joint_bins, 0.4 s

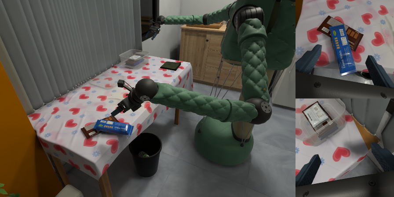R joints 49 64 -51 101 -90 52 -23, 837 -378 937, 46 53 -71, 75 -66 0, 101. L joints -11 56 34 93 -98 71 -35, 644 825 931, 68 -23 -70, -32 -95 0, 89. Torso joints 669. Base. Camera 324 1451 1430, 24 -80 -54, -96 -27 -3

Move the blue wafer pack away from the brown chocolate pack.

128 128 128 128 128 128 128 235 127 123 122 133 111 114 148 207 128 128 128 128
